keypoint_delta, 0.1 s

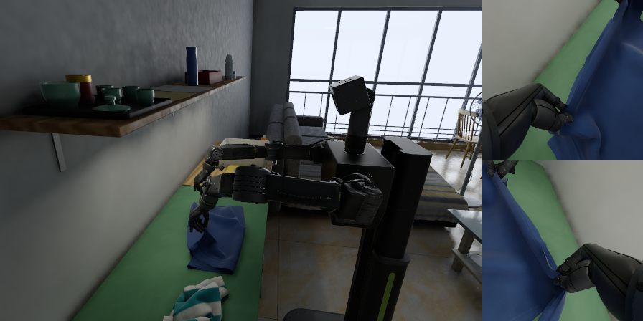R -166 604 1169, 15 99 8, -87 17 -46, 0, tips 14 34 104, 19 44 106, 3 39 106, -11 38 102, -23 73 92. L -135 620 898, 21 98 -6, 93 -22 -29, 0, tips 17 -35 104, 20 -46 107, 4 -33 102, -11 -38 102, -24 -73 92. Base. Camera 1500, 1 35 94, 100 -2 0

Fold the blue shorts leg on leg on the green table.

R533472497494501494493500495t506541470i495472484m502487491l501500500 L530473493494503502485502505t503461471i494531482m501506496r500499500l500500500 B500500500
